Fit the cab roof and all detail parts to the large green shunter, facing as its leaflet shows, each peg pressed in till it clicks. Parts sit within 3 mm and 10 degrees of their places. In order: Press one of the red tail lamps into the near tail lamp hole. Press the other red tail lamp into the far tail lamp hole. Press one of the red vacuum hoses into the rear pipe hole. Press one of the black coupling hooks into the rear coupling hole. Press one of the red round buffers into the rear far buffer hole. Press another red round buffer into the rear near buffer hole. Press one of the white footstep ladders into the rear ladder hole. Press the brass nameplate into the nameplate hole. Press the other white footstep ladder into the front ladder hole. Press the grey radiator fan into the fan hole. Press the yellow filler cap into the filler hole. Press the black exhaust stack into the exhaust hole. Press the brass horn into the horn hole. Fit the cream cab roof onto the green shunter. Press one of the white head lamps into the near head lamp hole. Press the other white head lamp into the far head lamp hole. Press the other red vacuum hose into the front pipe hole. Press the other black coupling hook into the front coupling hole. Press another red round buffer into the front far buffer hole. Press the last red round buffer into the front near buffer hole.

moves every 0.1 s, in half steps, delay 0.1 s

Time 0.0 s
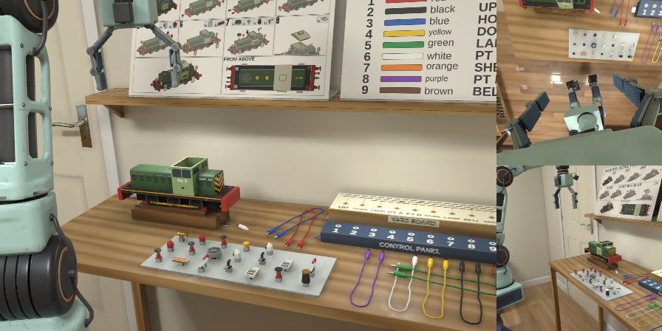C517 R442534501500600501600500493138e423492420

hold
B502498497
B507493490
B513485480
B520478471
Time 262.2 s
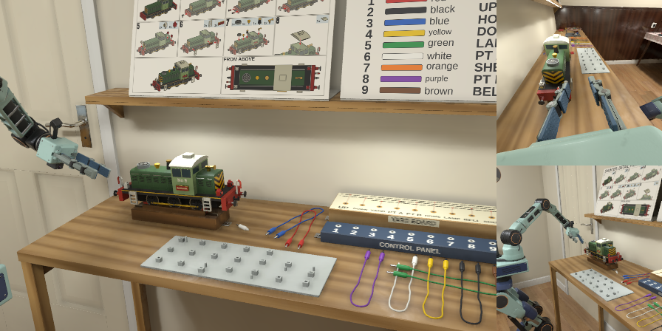C517 R386604586583533456462475411045e336531545

done
